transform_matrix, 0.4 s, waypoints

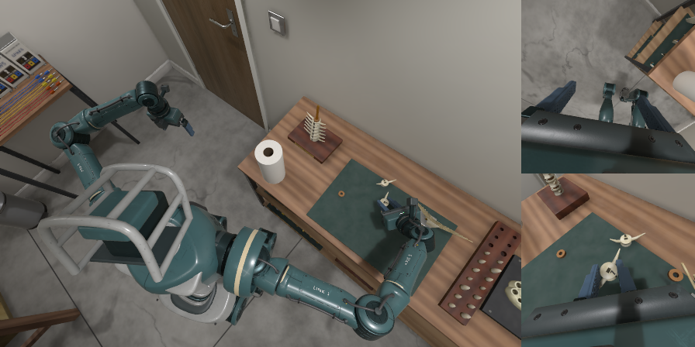R 394 -593 67, 64 39 -66, 53 -85 0, 29. L 418 214 252, 0 0 -100, 0 -100 0, 110. Base. Camera 63 -352 1032, 31 24 -92, 30 -94 -14
right matrix: 0.563 0.527 0.636 0.394 0.351 -0.850 0.393 -0.593 0.748 0.002 -0.664 0.067; gripper: 0.029
left matrix: 1.000 0.000 0.000 0.418 0.000 -1.000 0.000 0.214 0.000 0.000 -1.000 0.252; gripper: 0.110
base: 0.000 0.000 0.000

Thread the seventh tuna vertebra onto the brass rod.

right matrix: 0.634 0.286 0.719 0.435 0.185 -0.958 0.218 -0.547 0.751 -0.005 -0.661 0.118; gripper: 0.024
